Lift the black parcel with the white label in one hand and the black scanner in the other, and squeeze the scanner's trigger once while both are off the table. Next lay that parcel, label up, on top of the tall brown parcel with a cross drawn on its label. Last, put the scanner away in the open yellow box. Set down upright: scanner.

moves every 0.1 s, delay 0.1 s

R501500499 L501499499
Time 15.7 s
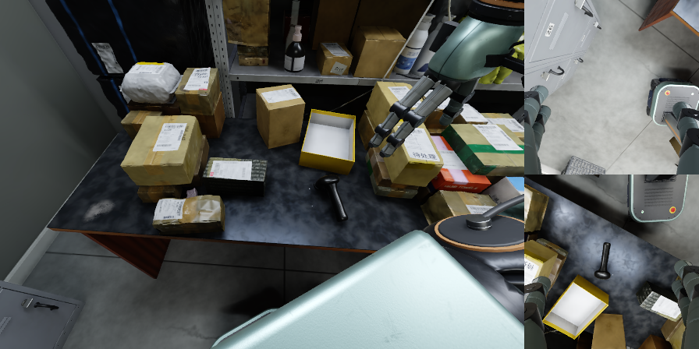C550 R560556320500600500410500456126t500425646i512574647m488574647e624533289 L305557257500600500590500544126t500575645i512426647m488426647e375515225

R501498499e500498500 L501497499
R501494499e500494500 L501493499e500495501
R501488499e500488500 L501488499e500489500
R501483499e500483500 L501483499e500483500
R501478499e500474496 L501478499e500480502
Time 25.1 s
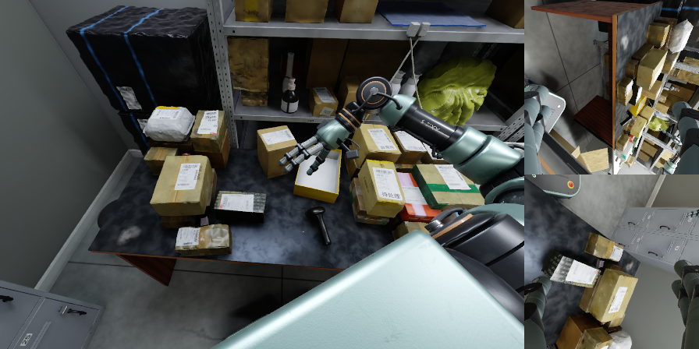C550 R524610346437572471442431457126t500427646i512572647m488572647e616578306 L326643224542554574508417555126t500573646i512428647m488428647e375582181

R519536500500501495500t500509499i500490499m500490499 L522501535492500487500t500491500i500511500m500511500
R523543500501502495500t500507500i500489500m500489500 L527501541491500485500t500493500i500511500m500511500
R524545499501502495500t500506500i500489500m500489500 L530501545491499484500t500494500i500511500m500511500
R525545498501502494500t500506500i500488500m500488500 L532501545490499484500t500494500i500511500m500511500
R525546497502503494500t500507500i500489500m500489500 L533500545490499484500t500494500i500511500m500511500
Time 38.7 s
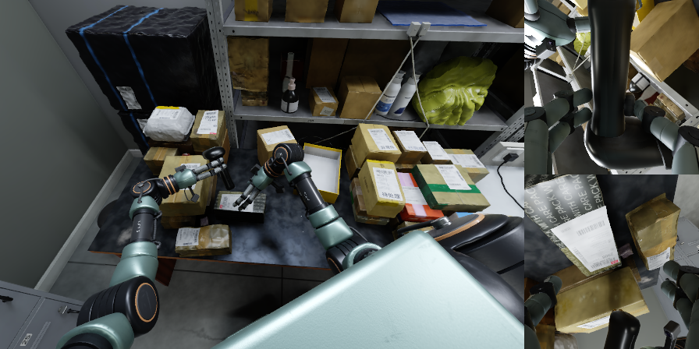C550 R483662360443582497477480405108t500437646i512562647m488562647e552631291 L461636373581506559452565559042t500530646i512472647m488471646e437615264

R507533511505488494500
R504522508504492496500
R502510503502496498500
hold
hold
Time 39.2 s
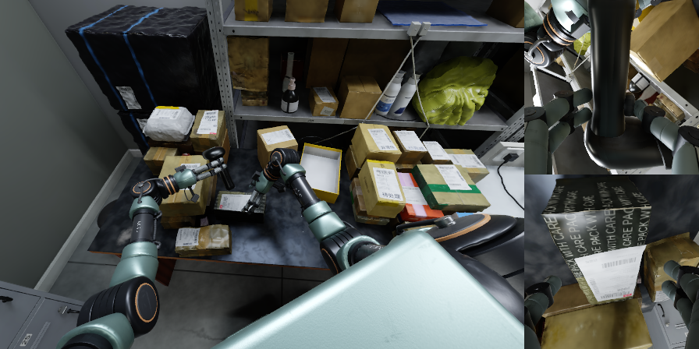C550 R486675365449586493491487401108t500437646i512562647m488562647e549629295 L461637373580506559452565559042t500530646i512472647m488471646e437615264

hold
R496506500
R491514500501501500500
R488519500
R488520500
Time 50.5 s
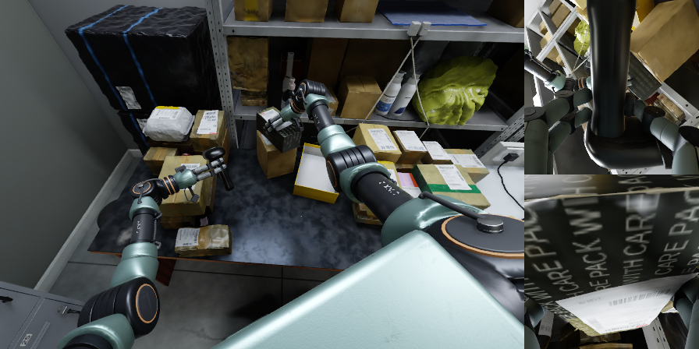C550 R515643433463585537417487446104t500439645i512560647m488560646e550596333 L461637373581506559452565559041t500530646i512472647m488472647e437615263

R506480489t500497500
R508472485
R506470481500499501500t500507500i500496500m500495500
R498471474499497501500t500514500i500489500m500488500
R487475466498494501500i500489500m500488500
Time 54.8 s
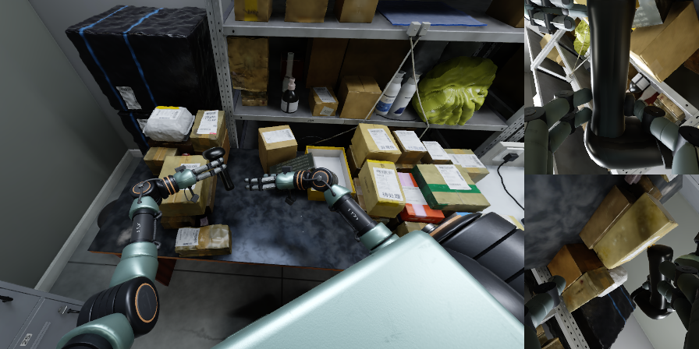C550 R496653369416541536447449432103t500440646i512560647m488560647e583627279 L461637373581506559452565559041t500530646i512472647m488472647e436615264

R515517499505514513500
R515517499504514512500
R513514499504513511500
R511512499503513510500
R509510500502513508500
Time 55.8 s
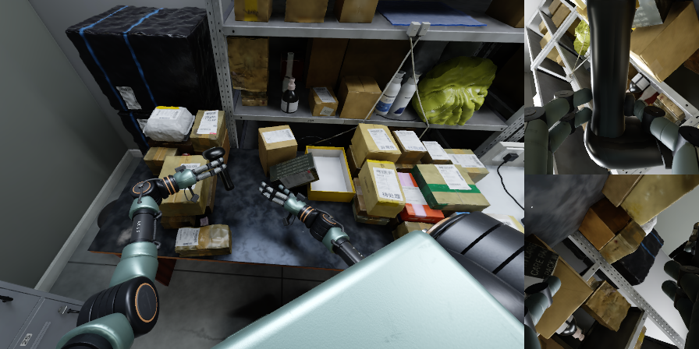C550 R509667371434508575440435454109t500436646i512563647m488563647e578630261 L461636373581506559452565559041t500530646i512472647m488472647e436615264

R507507501501514506500
R508507501501514506500
R508507502501515506500
R509508502501517506500
R508508502500518506500
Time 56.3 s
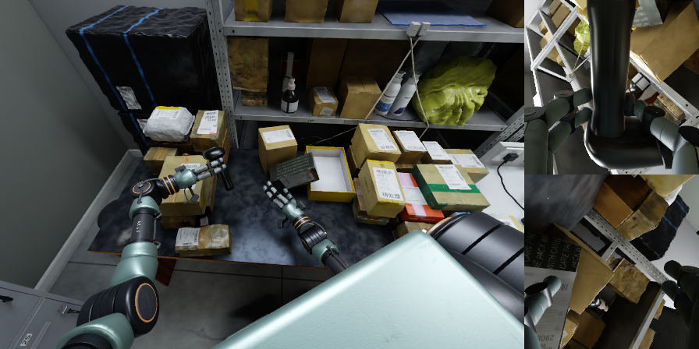C550 R513672373454500589438428469109t500436646i512563647m488563647e569633257 L461636373581506559452565559041t500530646i512472647m488472647e436615264

R509508501500518506500
R509507502500518506500
R509507502500519506500
R508508502500519505500
R508507502500519505500
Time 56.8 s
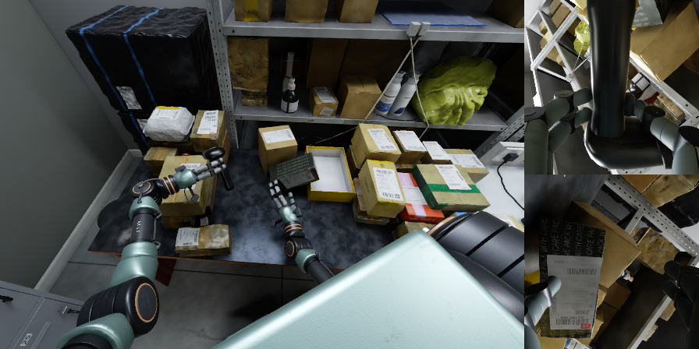C550 R519676374486497599440421489109t500436646i512563647m488563647e558635256 L461637373581506559452565559041t500530646i512472647m488472647e437615264

R509507502499519505500
R509507502499520506500
R509508502499519505500
R509508503499519505500
R509507502499518504500
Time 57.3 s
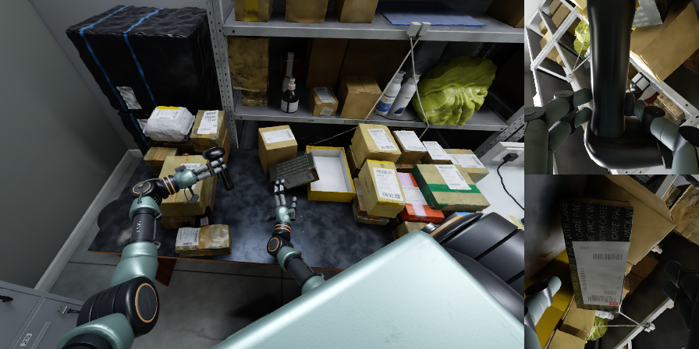C550 R525681376520499598447416510109t500436646i512563647m488563647e545635261 L461637373581506559452565559041t500530646i512472647m488472647e437615264

R509506502499517504500
R507505500499513503500
R505502500500509502500
R503500499500505501500
hold
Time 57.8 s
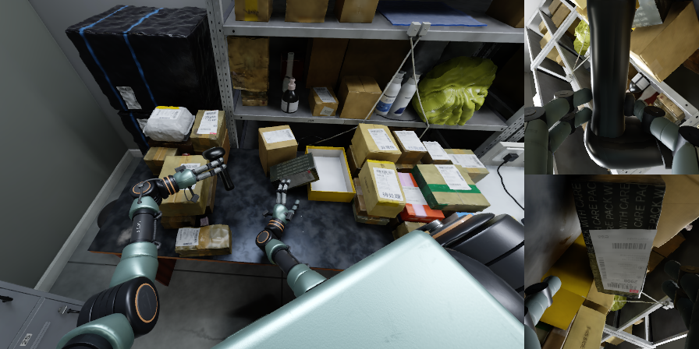C550 R529684377543502590455413523109t500436646i512563647m488563647e537634270 L461637373581506559452565559041t500530646i512472647m488472647e437615264

hold
R500499499
R500499501t500497500i500503500m500503500
R503499510502499500500
R506499520504498501500m500503500
R507498525504498501500t500499500
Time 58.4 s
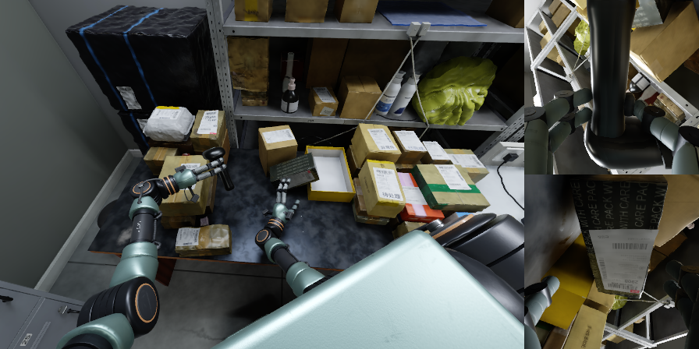C550 R529684379543501590456413522114t500434646i512565647m488565647e537634273 L461636373581506559452565559041t500530646i512472647m488472647e437615264

R505498526503498501500
R505498525502499500500
R505497522
R504496520
R503497516
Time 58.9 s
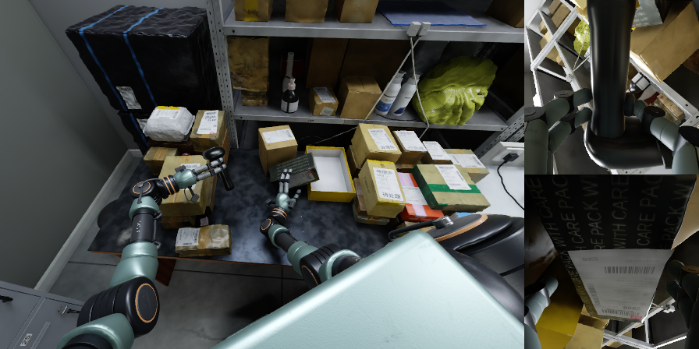C550 R532684392541497591456412517116t500433646i512566647m488566647e536630288 L461637373580506559452565559041t500530646i512472647m488472647e437615264

R502497509
R501498502
hold
Rt500505500i500496500m500496500
Rt500506500m500495500
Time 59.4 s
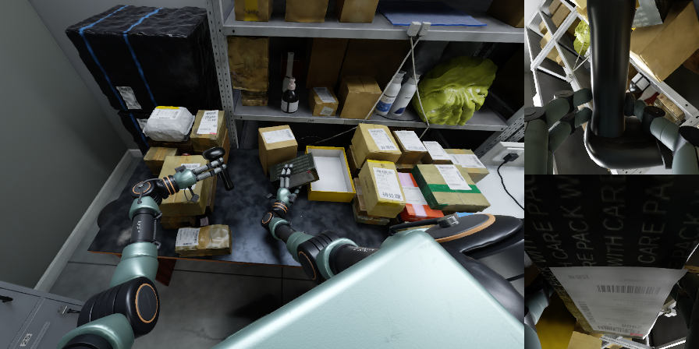C550 R533683396541497591456412517116t500433646i512566647m488566647e535628293 L461637373581506559452565559041t500530646i512472647m488472647e437615264

Ri500496500
Ri500496500m500496500
Rt500501500i500496500m500496500
Rt500502500i500496500m500496500
Rt500503500i500496500m500496500
Rt500503500i500496500m500495500
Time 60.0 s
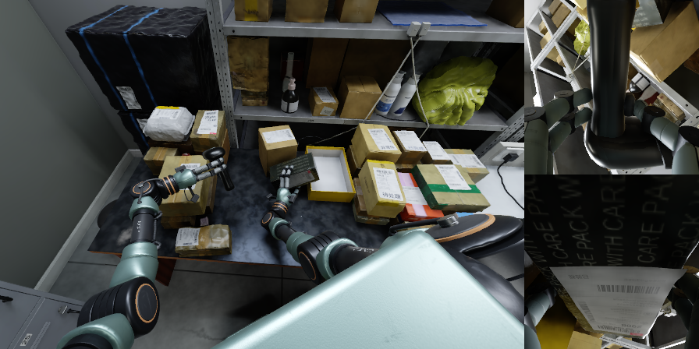C550 R533683396541497591456412517101t500440646i512558647m488558647e535628293 L461637373581506559452565559041t500530646i512472647m488472647e437615264

Rt500503500i500495500m500495500
Rt500503500i500495500m500495500
Rt500503500i500500499m500495500
Rt500503500i500501500m500500499
Ri500496500m500497500
Rt500510501i500490501m500491501
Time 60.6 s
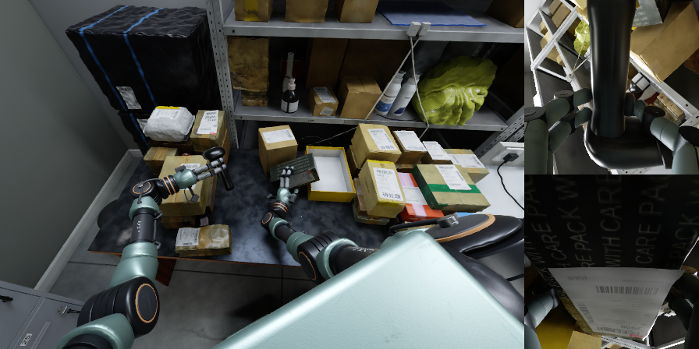C550 R533684396541497591456412517092t500445646i512555646m488553646e535628293 L461637373581506559452565559041t500530646i512472647m488472647e437615264

Rt500517501i500484501m500484501
Rt500519500i500484500m500484500
Rt500519499i500483499m500482499
hold
Ri500484500
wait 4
R500497499
hold
hold
R500490494
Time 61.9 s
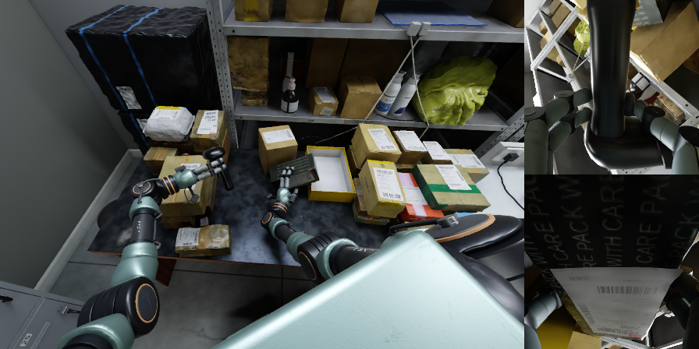C550 R533684396541497591456412517084t500449645i512551647m488550647e535628293 L461637373581506559452565559041t500530646i512472647m488472647e437615264

R501482489
R502477485501499500500
R502474486502497498500
R503476491502493496500
R504479496503489494500
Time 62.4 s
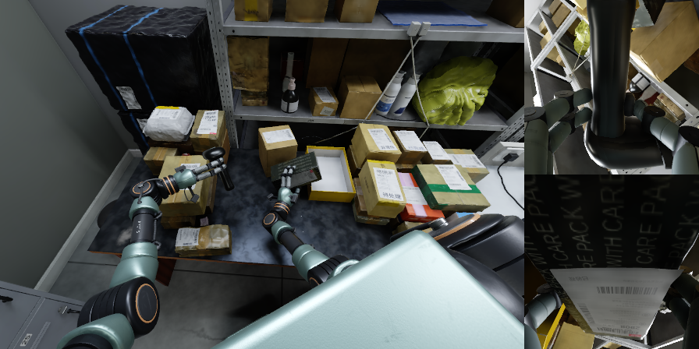C550 R533676392539497592455412516084t500449645i512550647m488549647e541633279 L461636373581506559452565559041t500530646i512472647m488472647e437615264

R506481499504487492500
R506483500504487492500
R505487499503490494500
R502491498502493496500
R501494499501496497500
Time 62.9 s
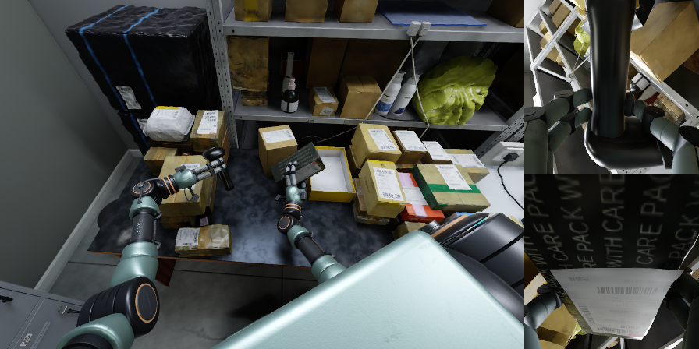C550 R535667391519489598443418502084t500449645i512551647m488549647e552635270 L461637373581506559452565559041t500530646i512472647m488472647e436615264

R500496499
R500497499501500500500
hold
hold
R501493499501496498500
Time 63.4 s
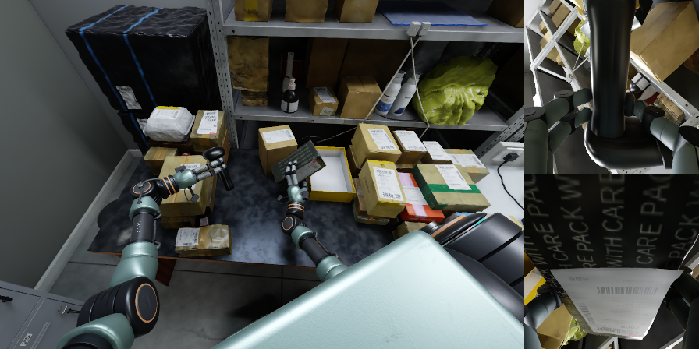C550 R535666391515488598441419499084t500449645i512551647m488549647e555635270 L461637373581506559452565559041t500530646i512472647m488472647e437615264

R501488499502492496500
R502483499503488493500
R503479500503486491500
R503477501503484490500
R502476501503483490500
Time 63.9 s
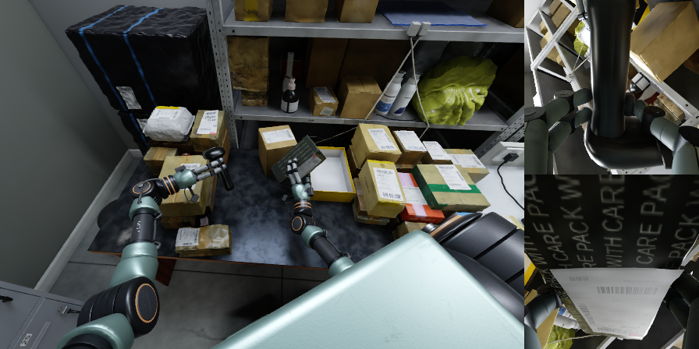C550 R535661392498484599435425487084t500449645i512551647m488549647e564634268 L461637373581506559452565559041t500530646i512472647m488472647e437615264

R501476502503483490500
R501475504503483490500
R501474506502483489500
R501474507501483489500
R501474509501484489500
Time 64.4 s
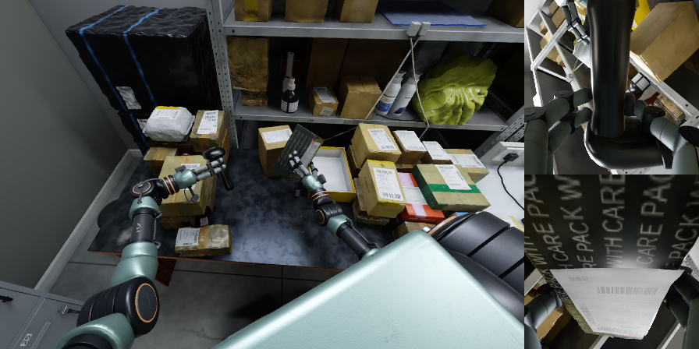C550 R535649394466484593430439463084t500449645i512551647m488549647e582628271 L461637373581506559452565559041t500530646i512472647m488472647e436615264

R501474510501485489500
R500475511501485489500
R499475511501486489500
R499477511500488489500
R499477511500489489500
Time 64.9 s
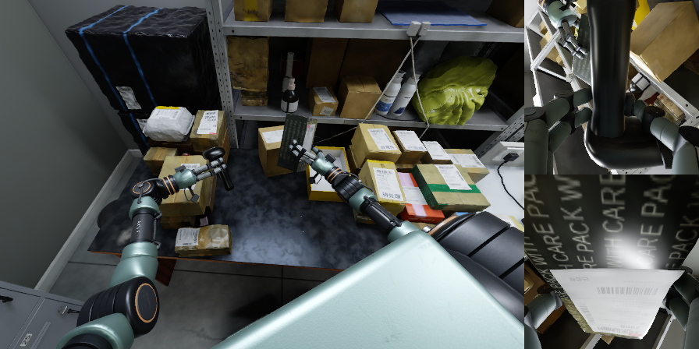C550 R535637400440492579432453444084t500449645i512551647m488550647e597618282 L460637373581506559452565559041t500530646i512472647m488472647e436615264

R499480510500490489500
R498481510500490489500
R497482510499491488500
R496482511498491488500
R495483511498492488500
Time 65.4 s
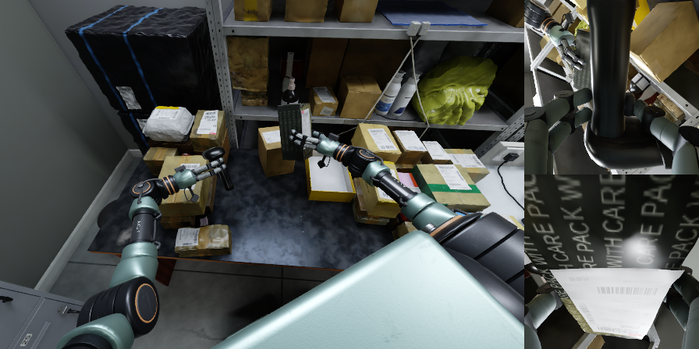C550 R533628406426507567435467431084t500449645i512551647m488550647e603608293 L460637373581506559452565559041t500530646i512472647m488472647e436615263

R495484512498492487500
R494487512497493486500
R494488513497494485500
R493491514496494483500
R491493515496494482500
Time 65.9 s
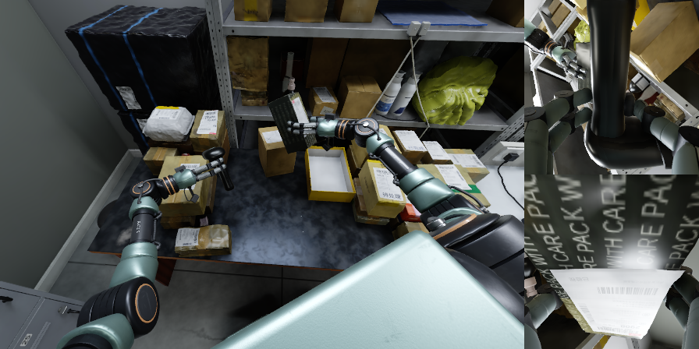C550 R531622413422529555439479424084t500449645i512551647m488550647e599604304 L460637373580506559452565559041t500530646i512472647m488472647e436615263

R490497516496495482500
R489499516496495481500
R488501516496496481500
R487503516496496481500
R486506515496496481500
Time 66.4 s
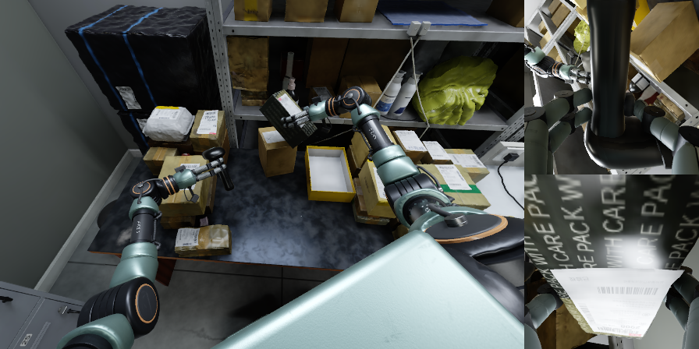C550 R526623422431558544442493419084t500449645i512551647m488550647e582604319 L460637373580506559452565559041t500530646i512472647m488472647e436615263

R485508515496497481500
R486509514496497481500
R486510512496497481500
R487511510497497481500
R489510507498498482500
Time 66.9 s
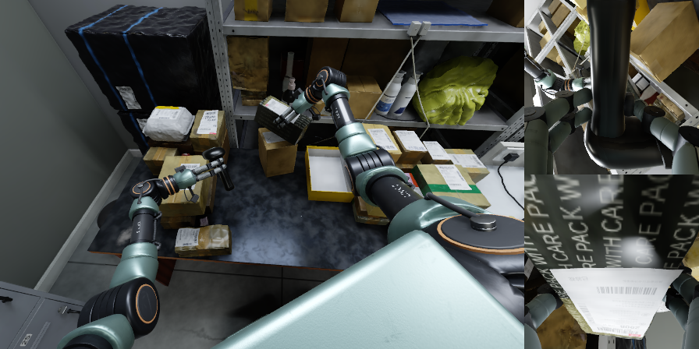C550 R519629431453581535448506415084t500449645i512550647m488549647e558596332 L461637372580506559452565559041t500530646i512472647m488472647e437615263

R492507504498498486500
R495504502499499490500
R498501500
hold
R500497497500500500500
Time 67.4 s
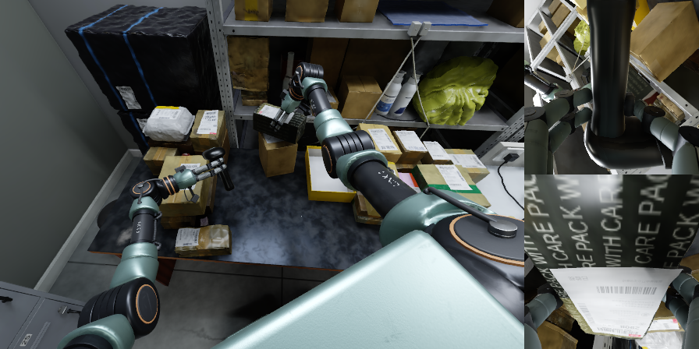C550 R516634434470590531453514413084t500449645i512550647m488549647e546588336 L461637372581506559452565559041t500530646i512472647m488472647e437616263

hold
hold
hold
hold
R500497496
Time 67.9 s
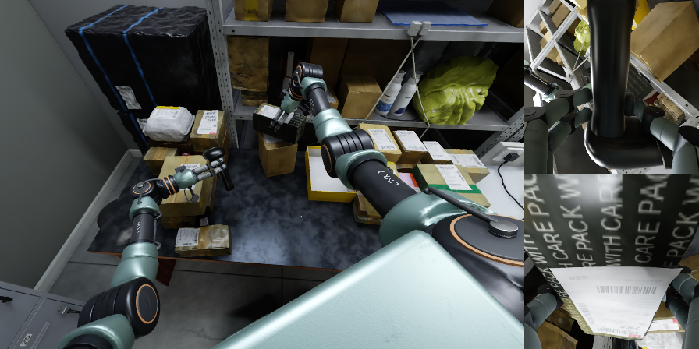C550 R516634434470590531453514413084t500449645i512550647m488549647e546588337 L461637372581506559452565559041t500530646i512472647m488472647e437615263

hold
R500497496
hold
Rt500518500i500486499
hold
R500501498
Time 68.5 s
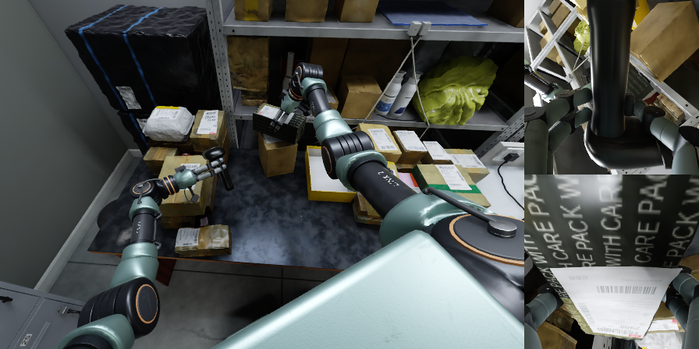C550 R516634433470590531453514413083t500449645i512550647m488549647e546589336 L461637372581506559452565559041t500530646i512472647m488472647e437615263

R500508499500499500500
R500512499
R500511498
R500507498500500500500
R500506497
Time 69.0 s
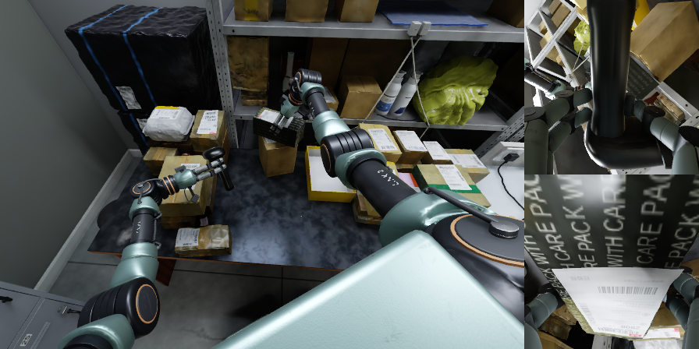C550 R516640434470591530453514413083t500450645i512551647m488549647e546587337 L461637372581506559452565559041t500530646i512472647m488472647e437615263

R500502497
R500500497
hold
hold
hold
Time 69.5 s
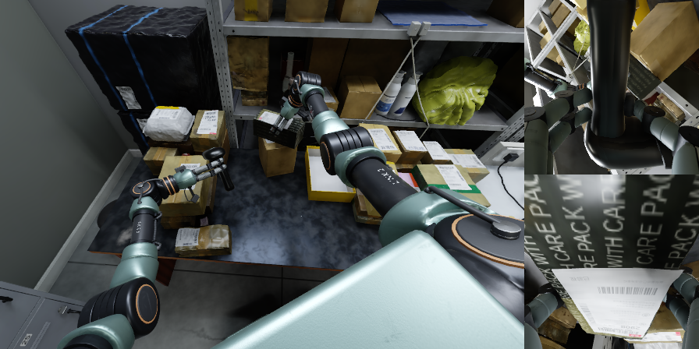C550 R516642435470591530453513413083t500450645i512550647m488549647e545586337 L461637373581506559452565559041t500530646i512472647m488472647e437615263

R500497497
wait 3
R499498497t500510500i500491500m500490500
Rt500502500i500498500m500498500
Rt500499500i500501500m500501500
Rt500498500i500502500m500502500
Rt500497500i500503500m500503500
Rt500495500i500506500m500506500
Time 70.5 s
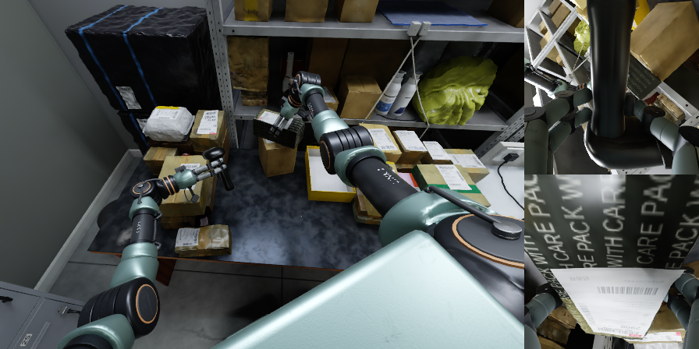C550 R516642435470591530453513413088t500447645i512553646m488552646e545586338 L461637372581506559452565559041t500530646i512472647m488472647e437615263

R500498496t500491500i500509500m500509500
Rt500491500i500506500
Rt500495500
Rt500499500
Rt500501500
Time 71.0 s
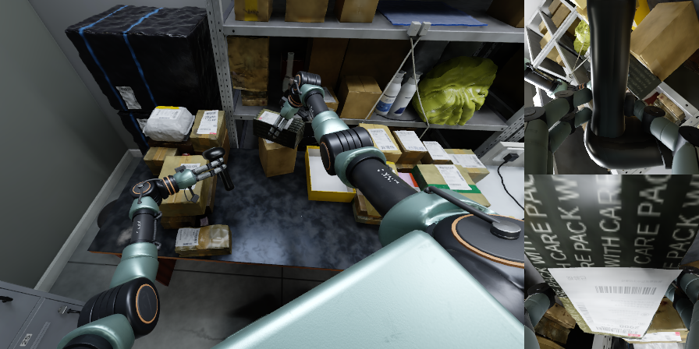C550 R516642434470591530453513413107t500437645i512561647m488561647e545586337 L461637373581506559452565559041t500530646i512472647m488472647e437615263

hold
R500494497t500497500i500504500m500504500
R502483495
R504472494499500499500
R505463493
R502461490499500501500
